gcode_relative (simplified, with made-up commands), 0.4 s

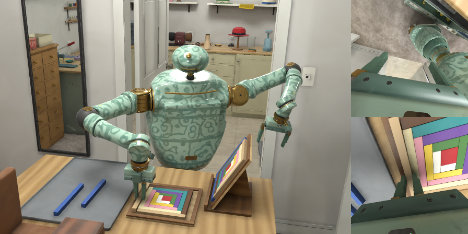R 507 -298 42, 0 -1 -100, 41 91 0, 16. L 259 361 111, -22 -15 -96, -21 -96 19, 110. Base. Camera 1760 -455 806, -92 21 -33, 22 98 2

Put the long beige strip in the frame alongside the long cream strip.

T1 G91 G1 X0.3 Y-0.7 Z-4.6 A0.0 B0.0 C0.0 S9.4
